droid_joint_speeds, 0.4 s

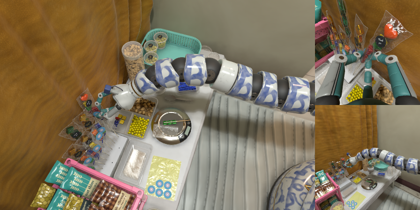R joints -11 23 -9 9 27 -18 75, 962 365 472, 45 74 -51, 67 -65 -36, 9, tips 0 -17 147, 8 6 143, -7 7 143. Torso joints 16. Camera 570 470 1185, 32 -32 -89, -74 -67 -3

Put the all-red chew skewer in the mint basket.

[0.12, 0.08, 0.08, -0.19, 1.17, 0.04, -1.06, 1.00, 0.000, 0.000, 0.000, 0.000, 0.000, 0.000, 0.000, 0.000, 0.000, -0.001]
